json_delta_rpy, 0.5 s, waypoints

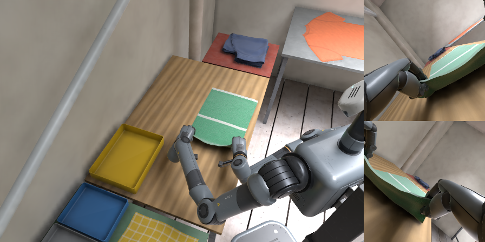R 474 77 54, 50 -30 -81, 69 -42 59, 0, tips 13 38 124, 24 49 125, 6 54 128, -13 48 121. L 621 251 55, 44 -39 -81, -60 54 -59, 0, tips 16 -43 121, 24 -55 124, 6 -55 124, -13 -49 121. Base. Camera -220 669 1234, 61 -26 -75, -40 -92 0

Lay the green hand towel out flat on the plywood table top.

{"right": {"position": {"x": 0.4, "y": -0.7, "z": -0.3}, "rotation": {"roll": 0.0, "pitch": 0.1, "yaw": 0.0}, "thumb": {"thumb_x": 9.1, "thumb_y": 39.8, "thumb_z": -22.1}, "index": {"index_x": -1.8, "index_y": -22.0, "index_z": -11.5}, "middle": {"middle_x": 0.0, "middle_y": -18.9, "middle_z": -10.1}, "ring": {"ring_x": 0.5, "ring_y": 0.2, "ring_z": -0.3}}, "left": {"position": {"x": 0.7, "y": 0.0, "z": -0.7}, "rotation": {"roll": 0.0, "pitch": 0.1, "yaw": 0.0}, "thumb": {"thumb_x": 6.0, "thumb_y": -31.8, "thumb_z": -18.1}, "index": {"index_x": -2.0, "index_y": 21.6, "index_z": -11.1}, "middle": {"middle_x": 0.0, "middle_y": 10.9, "middle_z": -5.5}, "ring": {"ring_x": -0.1, "ring_y": 0.1, "ring_z": 0.0}}, "base": {"forward": -0.3, "left": 0.0, "turn_left": 0.0}}
